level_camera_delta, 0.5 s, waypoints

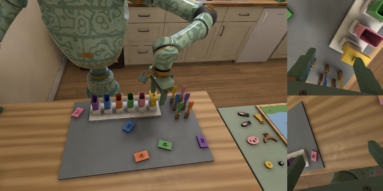R -535 381 416, 38 88 -29, -92 39 -1, 110. L 75 478 461, -1 100 1, -40 -1 92, 67. Base. Camera 626, 3 72 70, 100 -4 0

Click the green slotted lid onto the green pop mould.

R500500500 L529545383500420498504 B500500500
